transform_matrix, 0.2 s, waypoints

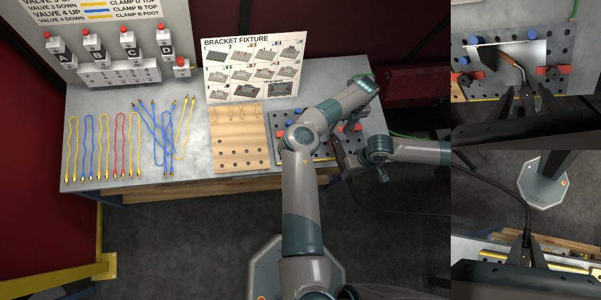R 502 -32 75, -14 -1 -99, -24 97 3, 19. L 679 12 94, -21 -1 -98, 24 -97 -4, 64. Base. Camera 222 450 1199, 29 1 -96, 8 -100 2
right matrix: -0.960 -0.243 -0.141 0.502 -0.245 0.970 -0.008 -0.032 0.138 0.027 -0.990 0.075; gripper: 0.019
left matrix: 0.949 0.237 -0.209 0.679 0.240 -0.971 -0.009 0.012 -0.205 -0.042 -0.978 0.094; gripper: 0.064
base: 0.000 0.000 0.000

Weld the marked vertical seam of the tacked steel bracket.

right matrix: -0.961 -0.233 -0.149 0.501 -0.233 0.972 -0.014 -0.032 0.148 0.021 -0.989 0.076; gripper: 0.000
left matrix: 0.954 0.236 -0.186 0.691 0.239 -0.971 -0.009 0.014 -0.183 -0.036 -0.983 0.094
